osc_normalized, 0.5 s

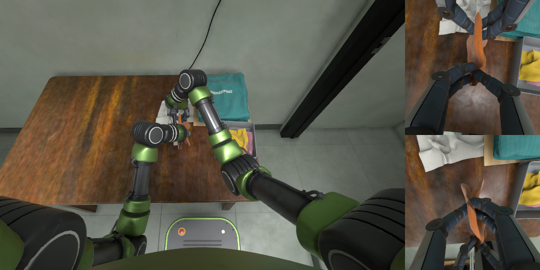R 574 99 184, 3 -2 -100, 2 -100 2, 0, tips 0 -11 146, 12 5 148, -12 6 148. L 491 101 185, 49 4 -87, 3 -100 -3, 0, tips 0 9 144, 12 -3 146, -12 -5 145. Base. Head 0 60. Camera 100 1 859, 50 0 -87, 0 -100 0

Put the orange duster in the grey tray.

[-0.039, -0.355, -0.022, -0.005, -0.001, -0.001, 1.00, 0.000, 0.000, 0.000, 0.000, 0.000, 0.000, 0.000, 0.000, 0.000, -0.038, -0.354, -0.029, -0.016, -0.012, -0.003, 1.00, 0.000, 0.000, 0.000, 0.000, 0.000, 0.000, 0.000, 0.000, 0.000, 0.000, 0.000, 0.000, 0.000, 0.000]
